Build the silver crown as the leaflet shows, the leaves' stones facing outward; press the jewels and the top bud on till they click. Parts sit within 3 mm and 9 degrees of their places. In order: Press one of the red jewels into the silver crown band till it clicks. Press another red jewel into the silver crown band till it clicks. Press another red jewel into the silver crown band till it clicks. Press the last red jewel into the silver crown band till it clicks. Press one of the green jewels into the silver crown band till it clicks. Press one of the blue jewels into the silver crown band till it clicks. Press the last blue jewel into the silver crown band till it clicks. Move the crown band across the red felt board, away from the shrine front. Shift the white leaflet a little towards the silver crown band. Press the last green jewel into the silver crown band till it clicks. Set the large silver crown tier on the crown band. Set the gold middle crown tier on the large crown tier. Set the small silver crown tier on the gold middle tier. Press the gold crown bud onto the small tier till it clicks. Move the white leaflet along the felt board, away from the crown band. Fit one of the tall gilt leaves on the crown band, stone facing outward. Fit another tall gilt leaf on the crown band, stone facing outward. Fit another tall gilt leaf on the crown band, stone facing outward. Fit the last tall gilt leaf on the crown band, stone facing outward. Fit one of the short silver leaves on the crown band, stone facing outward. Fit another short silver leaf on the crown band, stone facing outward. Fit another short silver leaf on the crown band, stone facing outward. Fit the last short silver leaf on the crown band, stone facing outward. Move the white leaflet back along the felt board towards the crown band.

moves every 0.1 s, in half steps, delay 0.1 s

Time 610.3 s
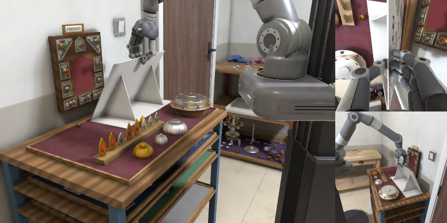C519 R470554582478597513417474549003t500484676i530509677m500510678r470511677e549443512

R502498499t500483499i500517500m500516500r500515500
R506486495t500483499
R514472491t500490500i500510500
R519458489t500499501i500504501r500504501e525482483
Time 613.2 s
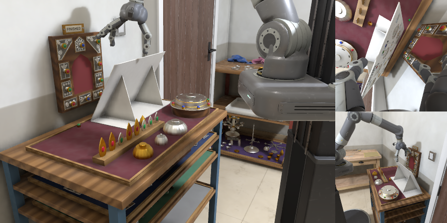C519 R456539568479598505402478505118t500426676i530624657m500567678r470624657e548442510

R423524455505444496500t500508500m500488500
R422524453504444498500t500508500m500488500
R424522452504444498500t500509500m500488498
R424522452506444499500t500509500m500488492
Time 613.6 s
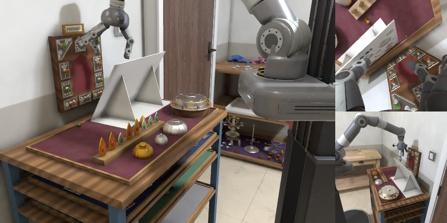C519 R439544557481598499410482461096t500434676i530624657m500553678r470624657e537451515

R424524452506444499500t500509499m500488486
R423524450506444499500t500509500m500488485
R425528454507444501500t500509500m500489490
R427536455505446502500t500511495m500490495
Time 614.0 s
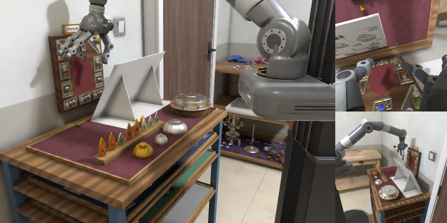C519 R422549546485599495435486425069t500444676i530624657m500536665r470624657e524462516

R439552460505454502500t500512490m500491498
R451568468505464502500t500512486
R468580480504478503500t500512486m500496500
R485588492502490504500t500510490
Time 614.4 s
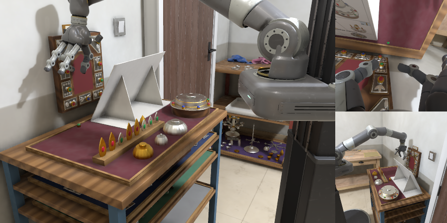C519 R409559538486599494464489408047t500456670i530624657m500526660r470624657e511476515

R496592500t500508495e491538522
R500594500t500506499e492540521
R503596501t500505501
R502594499
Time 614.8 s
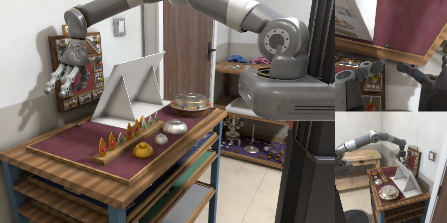C519 R406582536486599494471490405031t500469657i530624657m500523660r470624657e508485518

R500590500t500504499i500499501m500496498r500498502
R500586500t500502500i500501500m500501500r500501500
R500572500500500500500t500501499i500500501m500497499r500500501
R500552500t500501501i500500501m500502501r500501499
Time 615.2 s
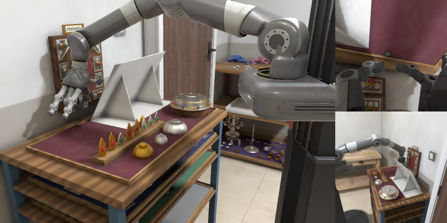C519 R406602536485599494471490405025t500473657i530625657m500522659r470624657e505496519

R501526502t500501500
Rr500501499
Ri500501499r500504496
hold
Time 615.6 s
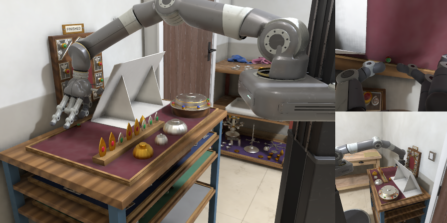C519 R406610536486599494471490405026t500474658i530623658m500523660r470621660e503500520

R500502500
R499510503
R498520505r500503498
R497524504
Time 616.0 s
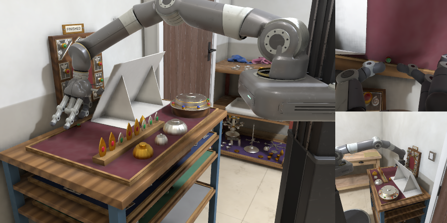C519 R406610536485599494471490405026t500474658i530623658m500523660r470622659e503501520

R499522503
R500518500
R500514500
R500510500
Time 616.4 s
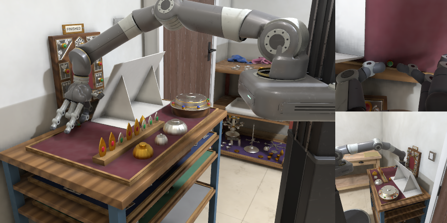C519 R406615537486599494471490405026t500474658i530623658m500523660r470624657e502505520

R500508500
hold
hold
hold
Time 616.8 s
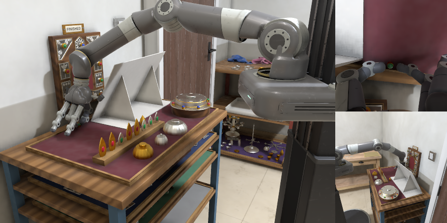C519 R405617537485599494471490405026t500474658i530623658m500523660r470625657e502506520

Rt500505500m500495500
hold
Rm500495500
Rt500503500m500495500
Rt500503500m500495500
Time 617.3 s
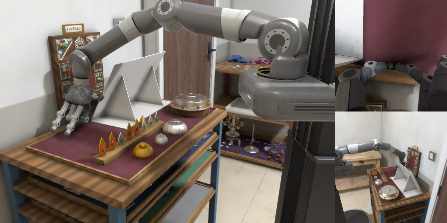C519 R405617537485599494471490405017t500478658i530623658m500519660r470625657e502506520

Rt500503500m500495500
Rt500504500m500495500
Rt500504500m500495500
Rt500500499m500498499
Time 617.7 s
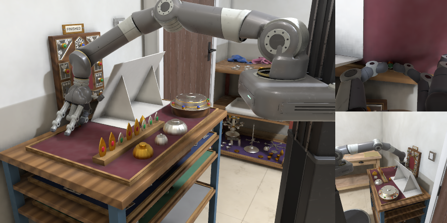C519 R405617537485599494471490405010t500481658i530623658m500514660r470625657e502506520

Rt500502498i500499500m500495497r500496503
Ri500496503m500495496r500493506
Rt500504498i500495504m500494497r500492506
Rt500505498i500497502m500493497r500492506
Ri500499501r500492506
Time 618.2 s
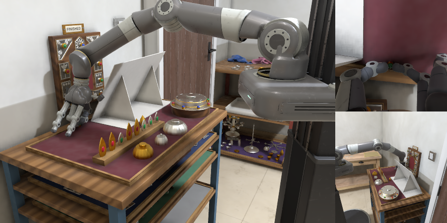C519 R405617537485599494471490405008t500481658i530616665m500513660r470619662e502506520

Rt500506497i500499500m500492496r500493505
R502490499i500499500m500491495r500492505
R502470499t500507497i500498501m500490495r500492505
R502442499500498500500i500492505r500492505
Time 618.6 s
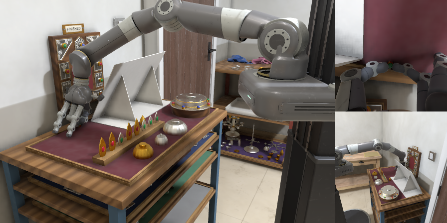C519 R406617537486599494471490405008t500481658i530612667m500513660r470611667e502505520

R503412496i500492505r500492505
R513396485500498500500i500492505m500489494r500491504
R533396467500494500500i500494503r500494503
R552410446499492498500i500495502r500495502
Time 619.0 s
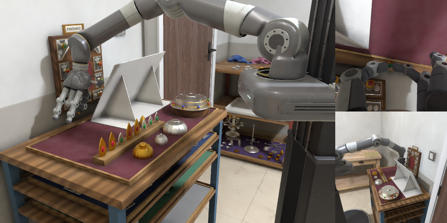C519 R406602536485599494472490405008t500482658i530605672m500513660r470601673e506492519

R568430428497490499500e556402497
R578448421499488498500i500496502
R584456420499490498500i500496502
R592462436499502498500
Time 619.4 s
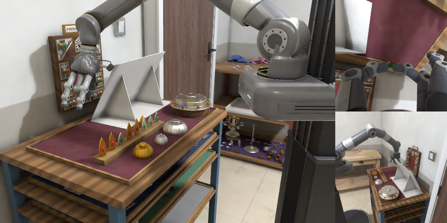C519 R421582521485599493479490403008t500482658i530598675m500513660r470595676e519468517

R606472467499524498500
R615486505499546498500
R613500537499562498500
R608508555498570496500
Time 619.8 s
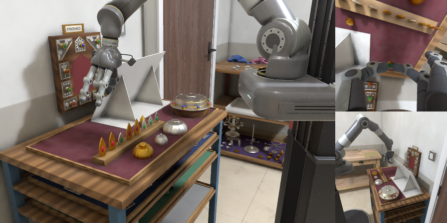C519 R444576514484599496463491408008t500482658i530595676m500513660r470595676e534449511

R604510561498572496500
R605510563499572498500
R605508563501572497500
R604508561501572497500
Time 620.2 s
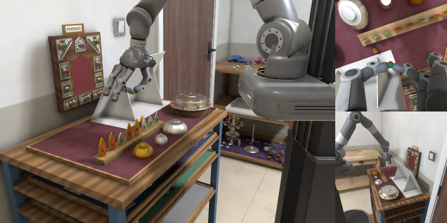C519 R468578527485599504419490442008t500482658i530595676m500513660r470595676e546440504

R603510562501574497500
R603510564501574497500
R603508564501572497500
R603508562500572496500
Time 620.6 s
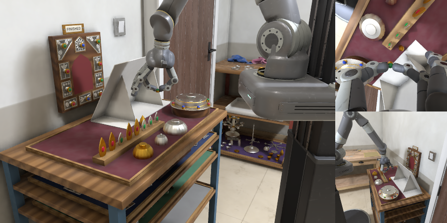C519 R491580541490599512401491495008t500482658i530595676m500513660r470595676e552436500

R603508562500572496500
R603510564499572498500
R603510564499572498500
R595510565500574496500
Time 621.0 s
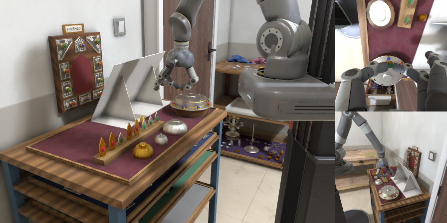C519 R515582556499599514414492550008t500482658i530595676m500513660r470595676e555435500

R578512567501574497500
R546516569499574498500e481526544
R505524571499574498500e461540552
R462530574501574497500
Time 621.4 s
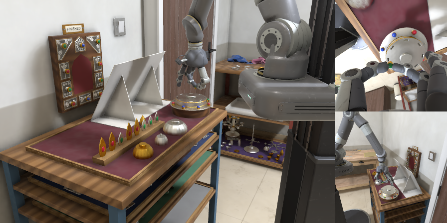C519 R532585570507599511455494589008t500482658i530595676m500513660r470595676e554439508

R424534572501572497500
R410534567502566499500
R416534560503560501500
R432534548503548501500
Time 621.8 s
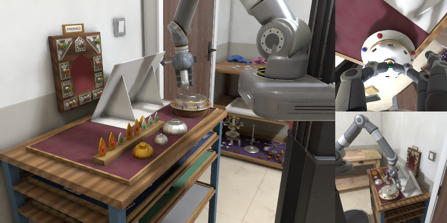C519 R519592586513599504510495599008t500482658i530595676m500513660r470595676e537453519

R455534530503530501500
R476528516501516502500
R492514506
hold
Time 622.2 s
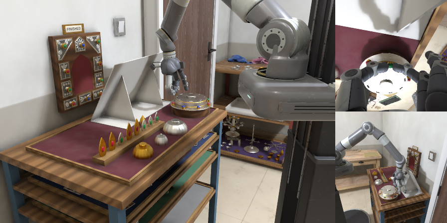C519 R508599594514599501536494593008t500482658i530595676m500513660r470595676e528466525

hold
R499498498
hold
hold
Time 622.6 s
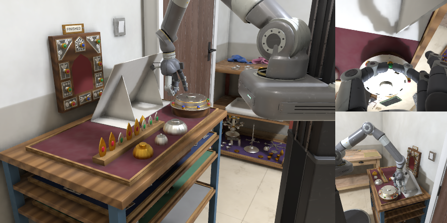C519 R508599594514599501536494593008t500482658i530595676m500513660r470595676e528466525

R499498498
hold
hold
hold
R500512500
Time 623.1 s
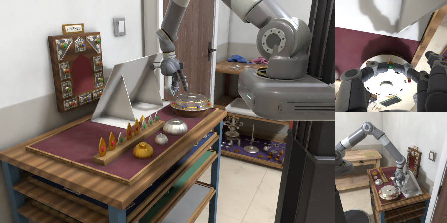C519 R508599594513599501536494593008t500482658i530595676m500513660r470595676e528466525

R501524502
R501524502
R500518500
R500512500
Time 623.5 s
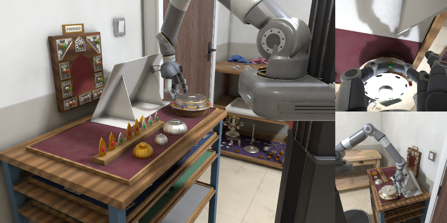C519 R508604594514599501536494593008t500482658i530595676m500513660r470595676e527468526

R500510500
R500508500
R502506499
R500504500
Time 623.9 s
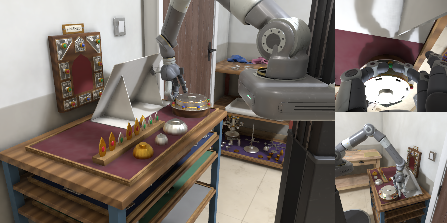C519 R508606594513599501536494593008t500482658i530595676m500513660r470595676e527469527

hold
hold
R500510500
R500516500
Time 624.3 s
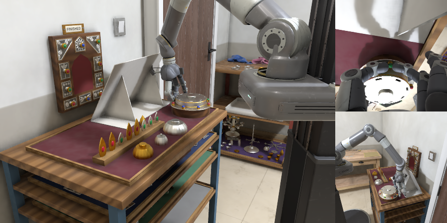C519 R508606594513599501536494593008t500482658i530595676m500513660r470595676e527470527

R502520499
R502522499t500506497m500491496
R500522500r500501500
R500518500i500501499
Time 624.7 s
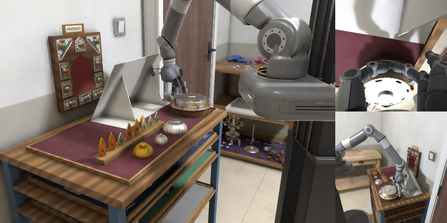C519 R508607594513599501536494593008t500482657i530595676m500513659r470595676e526470528

R500506500
R500494500i500502499m500490497r500501499
R500494500t500505499i500502499m500491497r500502499
hold
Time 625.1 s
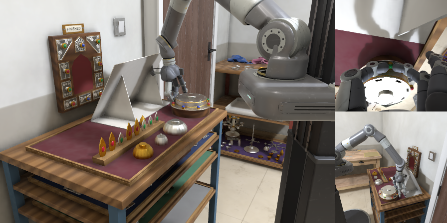C519 R508606594513599501536494593008t500482658i530597675m500513660r470596676e527470527

Rt500506497i500501499m500490495
hold
R502498499t500505498i500499500m500492496r500499500
R500496500t500502499i500500501m500497499
Rt500499500m500501500r500501500
R500496500t500497500m500502500r500501500
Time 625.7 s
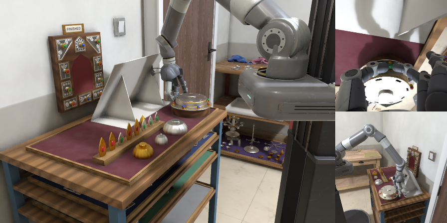C519 R508606594513599501536494593008t500482658i530598675m500513661r470597675e527470527

Rt500496500i500499500m500504500
Rt500495500i500501499m500506500r500501499
Rt500494500i500514492m500509500r500513492
Ri500519489r500518489
